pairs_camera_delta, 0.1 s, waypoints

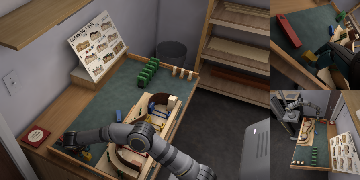R -243 308 1181, -10 83 54, 43 -45 78, 10, tips 13 24 104, 13 55 105, 5 38 53. Base. Camera 1105, 1 -72 -69

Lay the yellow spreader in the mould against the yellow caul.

position x=+5 y=-37 z=-33 rotation rx=+0.3 ry=+0.1 rz=+0.1 grip=-10 thumb thumb_x=+1 thumb_y=+19 thumb_z=-6 index index_x=+3 index_y=-21 index_z=-8 middle middle_x=+0 middle_y=+0 middle_z=+0 | base forward=+0 left=+1 turn_left=+0.0
